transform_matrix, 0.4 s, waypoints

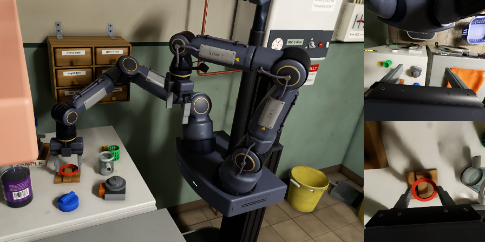R 612 -144 38, 0 0 -100, -97 23 0, 67. L 290 60 328, 0 0 -100, 0 100 0, 110. Base. Camera 723 897 765, -43 -79 -44, -90 43 10
right matrix: -0.225 -0.974 -0.001 0.612 -0.974 0.225 0.003 -0.144 -0.002 0.002 -1.000 0.038; gripper: 0.067
left matrix: -1.000 0.000 -0.002 0.290 0.000 1.000 0.001 0.060 0.002 0.001 -1.000 0.328; gripper: 0.110
base: 0.000 0.000 0.000

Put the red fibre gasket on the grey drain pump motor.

right matrix: -0.226 -0.974 -0.001 0.528 -0.974 0.226 0.001 -0.048 -0.001 0.001 -1.000 0.105; gripper: 0.065
left matrix: -1.000 0.000 -0.001 0.290 0.000 1.000 0.001 0.061 0.001 0.001 -1.000 0.328
